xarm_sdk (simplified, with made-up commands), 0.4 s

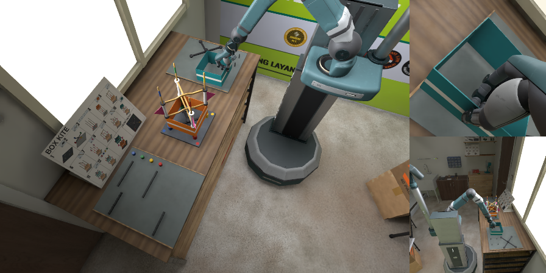R 67 -489 94, 0 26 -97, -1 -97 -26, 0, tips 15 32 126, 20 42 113, 5 43 112. Base. Camera 972 -185 1076, -43 -22 -88, -39 92 -3
arm.set_servo_cartesian([66.6, -488.9, 93.6, -165.1, 0.1, -0.7])
arm.set_gripper_position(0)
arm.move_thumb(14.6, 32.2, 125.5)
arm.move_index(20.0, 41.7, 113.4)
arm.move_middle(5.0, 43.0, 112.1)
base.move(0.0, 0.0, 0.0)

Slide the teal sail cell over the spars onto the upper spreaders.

arm.set_servo_cartesian([66.3, -490.1, 186.4, -165.5, -0.2, -0.7])
arm.move_thumb(20.2, 66.1, 111.0)
arm.move_index(20.1, 30.5, 105.3)
arm.move_middle(5.0, 35.0, 107.3)
